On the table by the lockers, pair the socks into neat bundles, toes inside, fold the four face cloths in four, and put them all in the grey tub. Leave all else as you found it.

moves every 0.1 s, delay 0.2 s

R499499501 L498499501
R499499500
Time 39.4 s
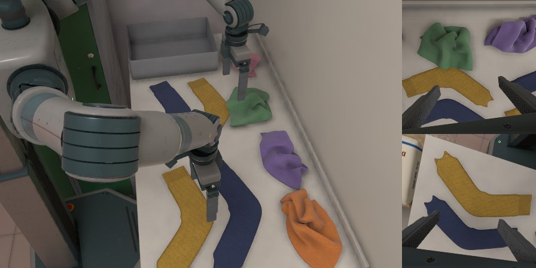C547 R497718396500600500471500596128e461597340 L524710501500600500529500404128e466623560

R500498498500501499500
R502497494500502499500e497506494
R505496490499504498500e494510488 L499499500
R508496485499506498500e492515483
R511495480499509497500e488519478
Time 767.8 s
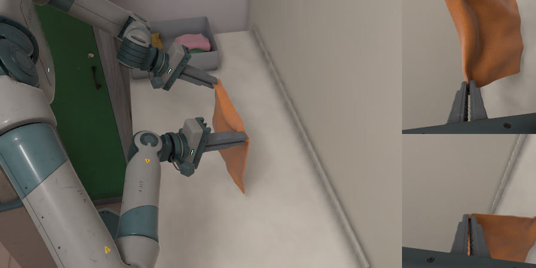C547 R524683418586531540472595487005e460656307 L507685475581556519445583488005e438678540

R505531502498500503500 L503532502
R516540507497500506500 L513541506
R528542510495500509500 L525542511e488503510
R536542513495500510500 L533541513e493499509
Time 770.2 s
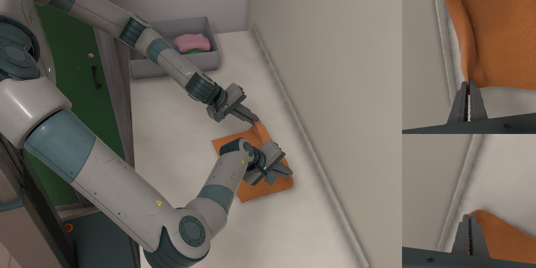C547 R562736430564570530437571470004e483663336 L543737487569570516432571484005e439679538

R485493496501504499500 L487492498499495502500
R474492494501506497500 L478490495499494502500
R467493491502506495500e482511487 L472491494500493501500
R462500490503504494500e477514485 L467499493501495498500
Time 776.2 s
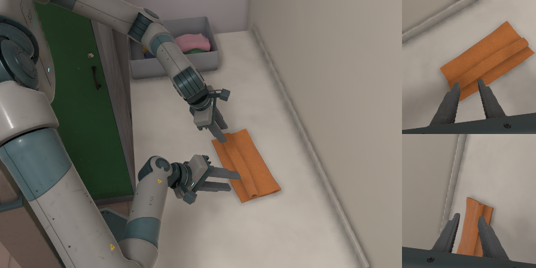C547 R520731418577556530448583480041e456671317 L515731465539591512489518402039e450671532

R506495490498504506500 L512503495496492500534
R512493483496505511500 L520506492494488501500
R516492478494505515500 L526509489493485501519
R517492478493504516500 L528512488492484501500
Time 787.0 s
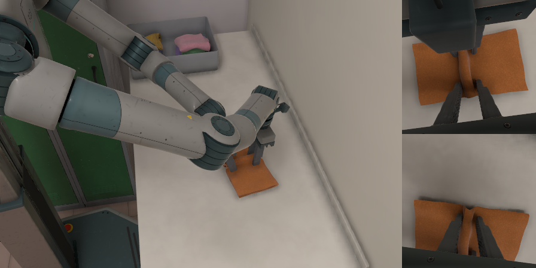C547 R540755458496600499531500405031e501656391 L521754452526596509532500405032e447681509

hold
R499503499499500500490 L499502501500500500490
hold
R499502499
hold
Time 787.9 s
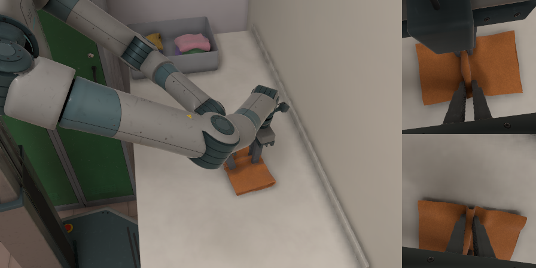C547 R540755458496600499531500405015e501656392 L521754452526596509532500405013e447681509

R499502499500500500493 L499503500500500500494
hold
L498502500
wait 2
L499503501
hold
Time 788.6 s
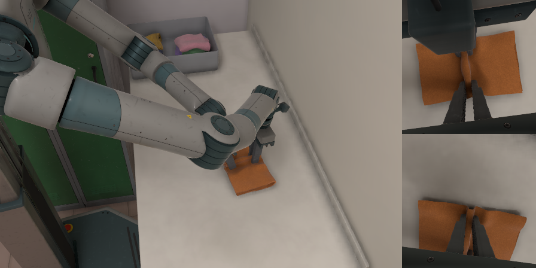C547 R540755458496600499531500405014e501656392 L521754452526596509532500405013e447681509

hold
R499494499 L499495500
R499484499500499499500 L498485500
R499470500 L498471500
R499458500 L498459500
R498448500501503500500 L498449502501503500500
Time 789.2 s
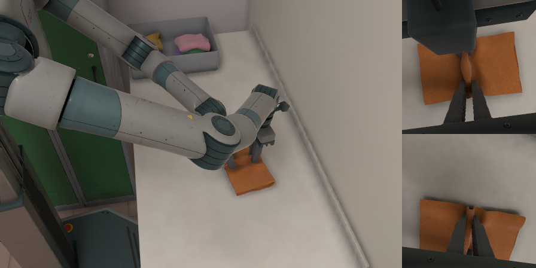C547 R540753458496600499532500405013e502655390 L521753452526596509532500405012e447680510

R499443499502507501500 L498445505503507501500e517479513
R500443499504513501500 L498444508505513501500e519475516
R501448498505517502500 L498448510506517502500e520472518
R502458498506519502500 L499458511507519502500
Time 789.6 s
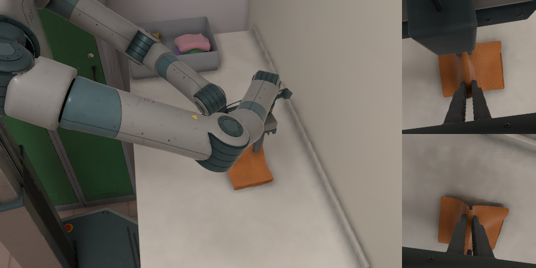C547 R540738458497600500529501404013e505649384 L521738452527596509529501404012e450677513

R502468498507519502500 L500469511507519502500
R503476498507519501500 L502477511507519501500
R504480497508520500500 L504481511508519500500
R505483498509520500500 L505483511509520500500
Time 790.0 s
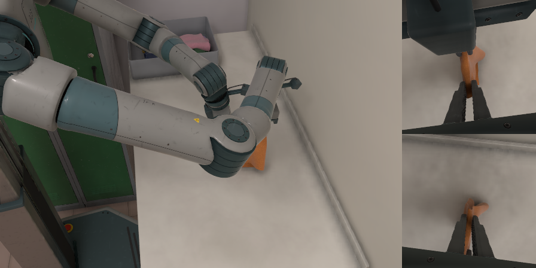C547 R541724457497600507510508401012e507643376 L521724456527596510509508401012e456669519

R506484497509520499500 L507484512509521499500
R506486497510521498500e497501478 L508486513509521499500
R506487497510521498495 L509488513510521498500
R506489497510521497495 L509490513510521498500
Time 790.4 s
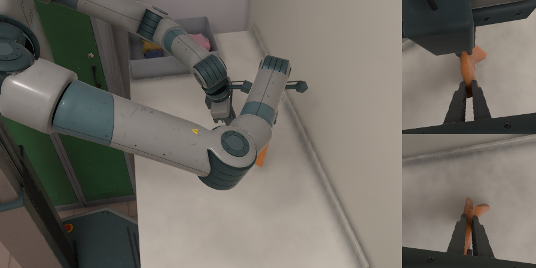C547 R543717456501598519484518403011e506643366 L524717460531594513484519403012e460661524

R506490498510521497495 L510490512510521497500
R506492498510521496500 L510492512509521497500
R505493498510521496500 L510494512509521496500
R504495498509521496500 L510495512509521496500
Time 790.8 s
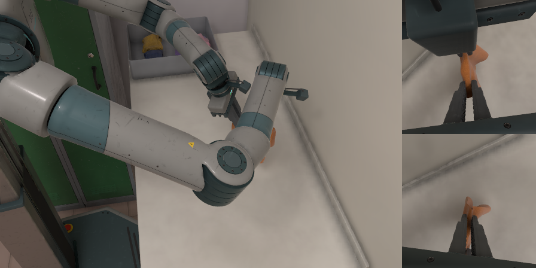C547 R545714455508596527465528411009e504644360 L527714463536592515465529411012e462657527

R503496499509521496500 L510496511508521496500
R501498499508521495500 L509498510508520495500e500487517
R501498500508520494500 L509499510507520495500
R500499500507520493500 L509499510507520494500
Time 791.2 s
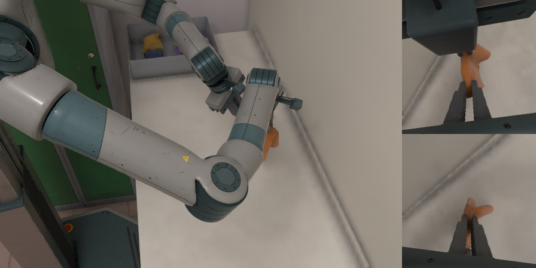C547 R547713454522592534445540427009e500649352 L532713467545588514444540427012e462652534

R500499500507520493500 L510499510506520493500
R500499500507520492500 L510499509506520492500
R499499500506520491500 L510499509506520492500
R499499500506521490500 L510499508506520491500
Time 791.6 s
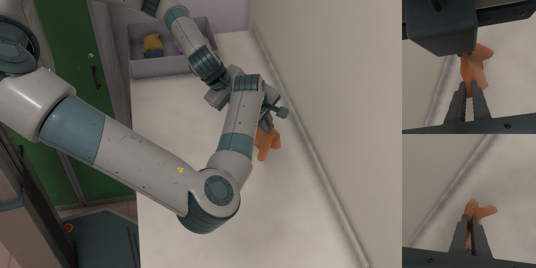C547 R548713454536587534434550444009e496654350 L535713470554583510433550445012e461649540

R499498500506521490500 L510499508505520491500
R499498500506519491500 L510499507504518491500
R499498501505517491500 L509498507504516492500
R499498501504514493500 L507498505503513493500
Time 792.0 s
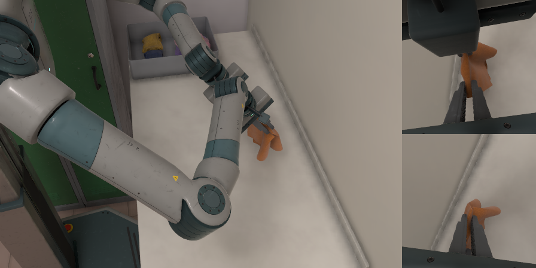C547 R548713454550581530429559461009e493660351 L539713472562578502428559462012e459647545

R499499500502510494500 L505498504502510494500
R499498500501506496500
hold
R499499499501502499500
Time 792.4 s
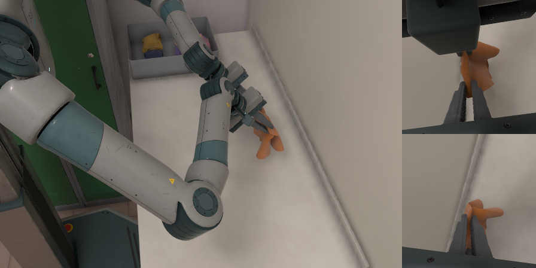C547 R548713454561575525429566476009e490666354 L542713473568573494428566476012e457646551

R499499499
hold
hold
hold
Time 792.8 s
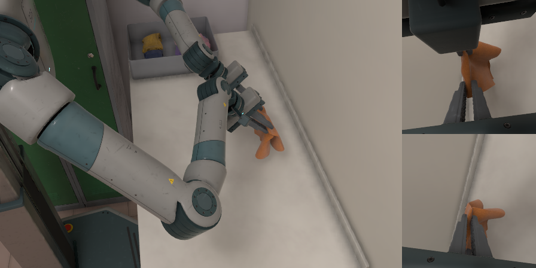C547 R548713454563574523429567478009e489667355 L542713473570572493429567478012e456647552

hold
R501507501501500497500 L501508501501500497500e500504497
R502517501502500494500 L502517502503500494500e496514495
R501529500503500490500 L500529501504500490500e490528491
R496537498504500487500 L495536500505500488500e484538489
R484538494505500486500 L483539496505500487500e478544489
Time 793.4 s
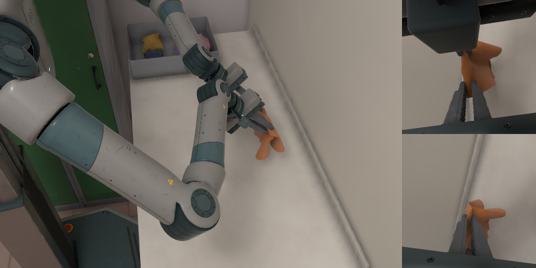C547 R549715454565572524431569478009e488668355 L543715474571570493431569478012e456648551

R472537491504500487500 L472538492504500488500e475545489
R463534488503500489500 L464535489503500490500e474541490
R460531487503500492500 L460531488502500492500e475536491
R459528486502500495500 L458528487502500495500
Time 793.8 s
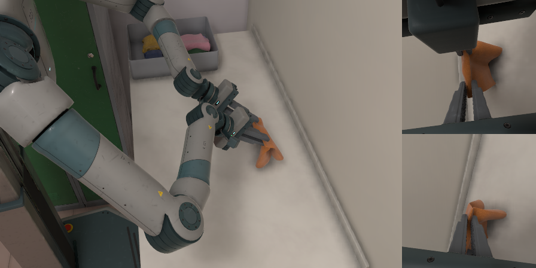C547 R545727453574562527441578481009e479677352 L539727472580560496440578482012e449661548

R458526485e473516486 L457527487
R458525485e475514487 L458525487
R458524485e476513488 L457525487
R457524485e475512489 L457524487
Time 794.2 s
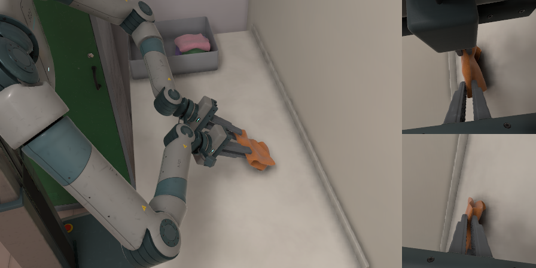C547 R532737449578557528446582483009e468684347 L526737468584555497446582483012e441672545

R458523485500501500500 L457523487500500501500
R460521486499501501500 L459521488500500502500
R463518487 L463518489
R470513490499500501500 L471514492499499502500e489512494
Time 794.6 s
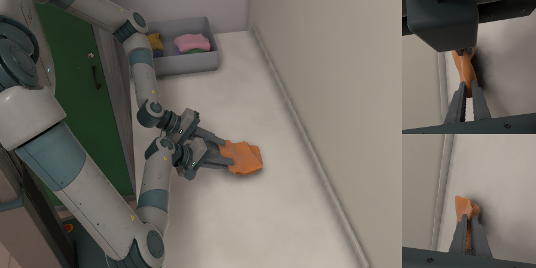C547 R518745445578556528446583483009e460688343 L512745464584555497446582484012e435680543

R478509492499500501500 L478510494
R487505495 L486505497
hold
L497500500
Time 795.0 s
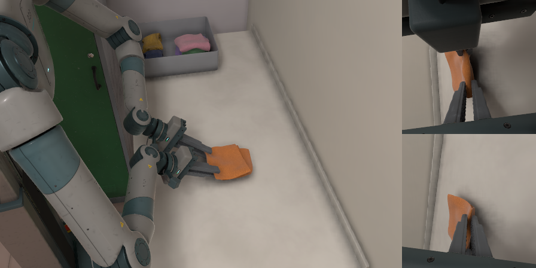C547 R508750442577558527445582483009e453691341 L502750461583556496444581483012e430684542

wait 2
R499499499
R501496500 L501496502
R505491501 L505491503
R511483503500500501500 L511483505500500501500
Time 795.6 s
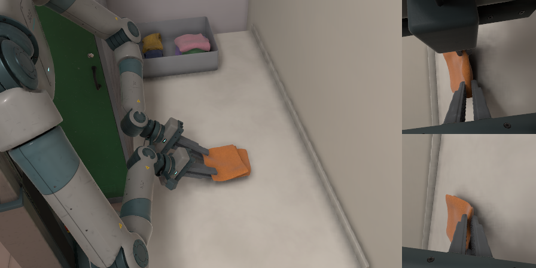C547 R506751441576558527444581482009e453691341 L500751460582556497444581482012e429685541

R517474505 L517474507500500502500
R521468507499500502500 L521468509500500503500e519478512
R523464508499501503500 L523464509499500504500e522474513
R524462508498501506500 L524463510498500506500e524470514
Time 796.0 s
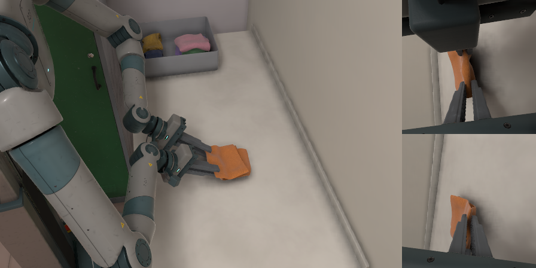C547 R509747442576559527444581482009e455690341 L503747461582557496443580482012e431683543

R524461509497500509500 L524462510497500509500e526466515
R524461508496500512500 L524461510496500512500e527463515
R522462508495500514500 L522462509496500514500e528459514
R520464507494500516500 L520464508495500516500
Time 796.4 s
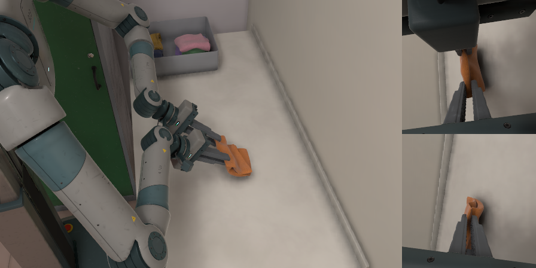C547 R517736444572564526439577481009e464685342 L511736464578562495438576481012e438674547

R516466506493500518500 L517467508495499518500
R512470505493500518500 L513471507494499518500
R509475504493500518500 L510475505494500518500
R506480503494500516500 L506479504495500516500
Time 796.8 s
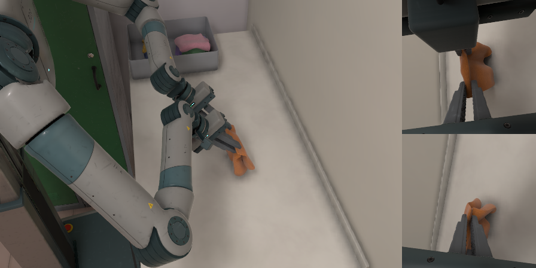C547 R524725447561576523427565478009e476677347 L518724466567574492426564478012e447661551

R504484502495500513500e523480515 L504484503496500513500
R502489501497500510500e517485511 L501489502497500509500
R500493500498500506500e510491506 L500493501
hold
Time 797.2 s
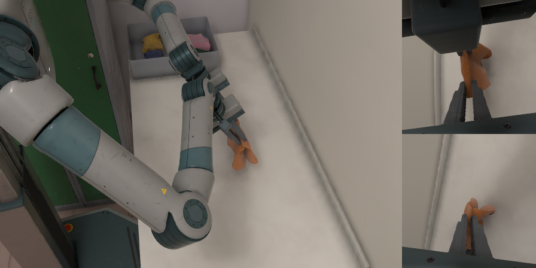C547 R527718448546587518417549474009e485671353 L522718467552584488416548474012e452651553

hold
hold
hold
hold
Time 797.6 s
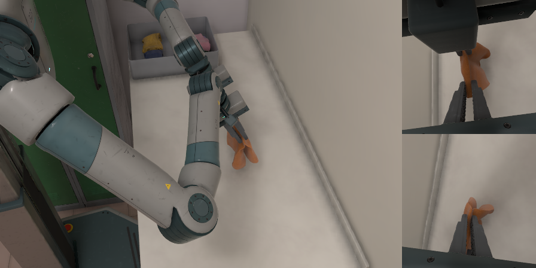C547 R528717448542589516414545474009e488669354 L522716467549586486414544474012e453650553

hold
hold
hold
hold
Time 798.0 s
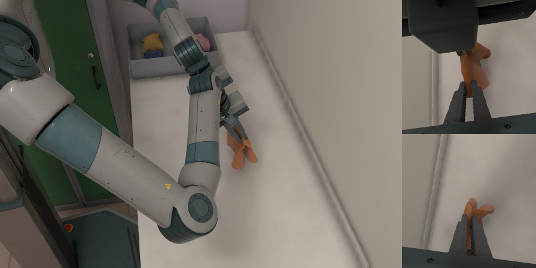C547 R528717448542589516414545474009e488669354 L522716467549586486414544474012e453650553

hold
hold
hold
hold
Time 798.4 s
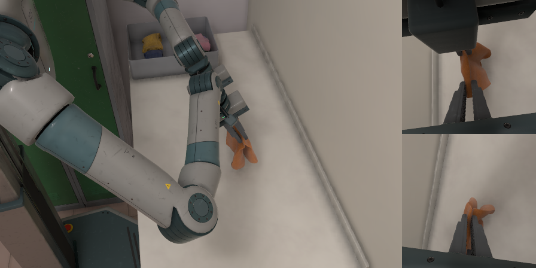C547 R528717448542589516414545474009e488669354 L522716467549586486414544474012e453650553

hold
hold
hold
hold
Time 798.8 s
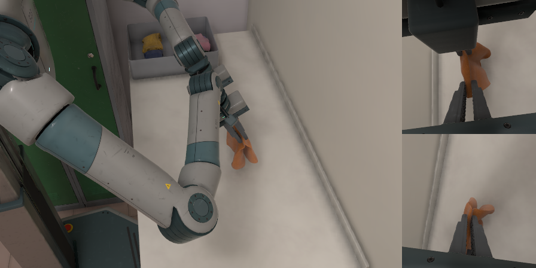C547 R528717448542589516414545474009e488669354 L522716467549586486414544474012e453650553

R500502500500500499500 L501503501501500499500
R502507501501500497500 L502507502501500497500
R505512502502500494500 L505512503502500494500
R509515503503499491500 L509515504503500491500
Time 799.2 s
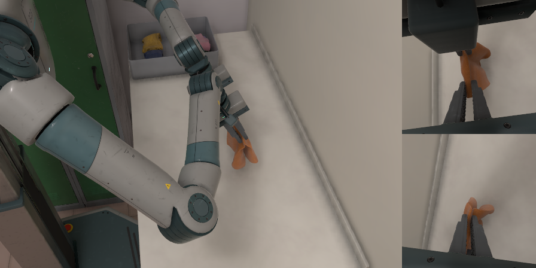C547 R528717448542589516415545474009e487669354 L522717467549586486414544474012e453650553

R513515505503499489500 L513515506504500489500
R516513506504500487500 L516513507505500487500
R519512507505500486500 L519512508505500486500
R520511507505500485500 L520511508505500486500
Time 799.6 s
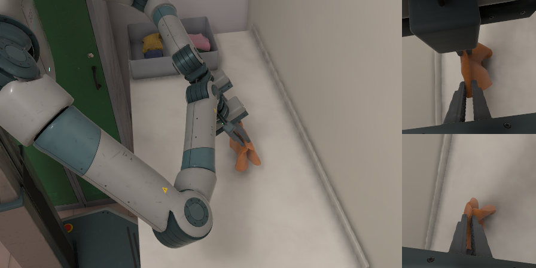C547 R531722449549585519419553475009e485671352 L525721468556582488418552475012e452654552

R521510507505500486500 L521511508504500486500e495514493
R521510507504500487500 L521511508504500487500
R521510507504500488500 L520511508504500488500
R520510507504500488500 L519511508504500489500
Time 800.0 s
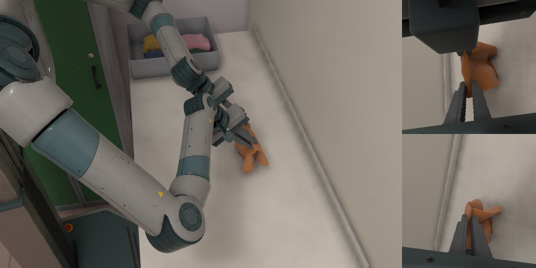C547 R538726451562575523429566478009e480676352 L533726470569572492428566478012e449660550

R519509507503500489500 L519509508504500490500
R517508506503500491500 L517508507503500492500
R513506505502500493500 L513506506502500494500
R509504504502500495500 L509504505501500495500
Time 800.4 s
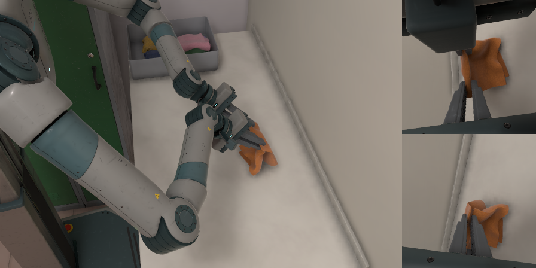C547 R545730453570567525436574481009e478679353 L539730472576564495436574481012e448663548

L505501503
L502500502
R501499500
L500499501501499500500
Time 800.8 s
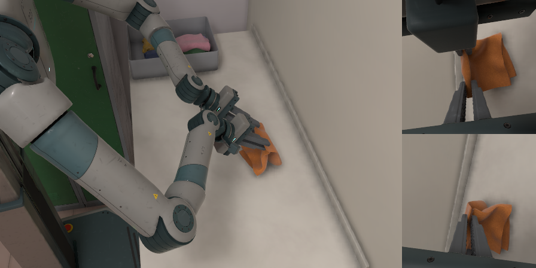C547 R548732454574562526441578482009e477681355 L542732473580560495440578482012e447666546

R500499500500500499500
hold
hold
hold
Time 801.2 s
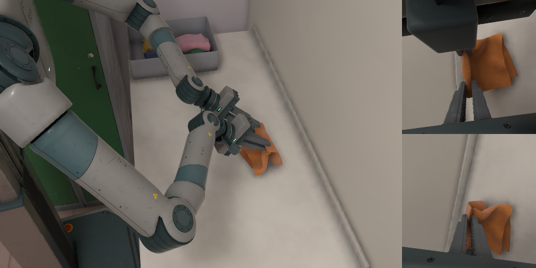C547 R549732454574562526441579482009e477681355 L543732474580559496441579482012e447666546

R500497499502500500500 L499496499502500501500
R500496497505500502500 L500493497505500502500
R501494494509500504500 L501488494509500504500
R502494492512499505500 L502485492512500506500
